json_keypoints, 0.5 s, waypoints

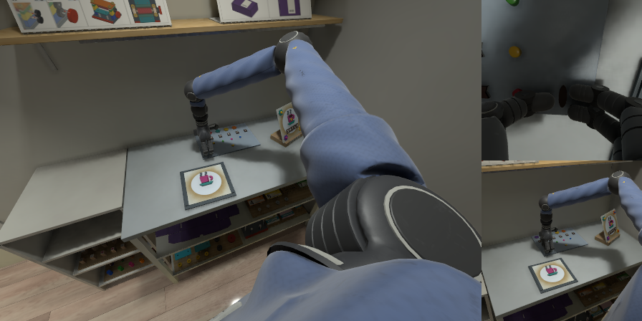R 842 -435 819, -1 0 -100, -94 34 1, 17, tips 0 -21 159, 15 19 160, -15 19 160. Camera 120 -62 1494, 54 -48 -69, -66 -75 0
{"arm": {"points": [843.7, -435.0, 939.0, 860.1, -440.8, 818.8, 824.9, -428.2, 819.2], "thumb": [0.0, -21.0, 159.0], "index": [15.2, 18.8, 160.2], "middle": [-15.2, 19.2, 160.2]}}

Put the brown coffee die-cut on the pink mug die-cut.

{"arm": {"points": [842.4, -435.5, 932.2, 857.8, -440.7, 812.0, 824.6, -429.2, 812.4], "thumb": [0.0, -18.5, 158.9], "index": [15.2, 16.8, 160.2], "middle": [-15.2, 17.2, 160.2]}}
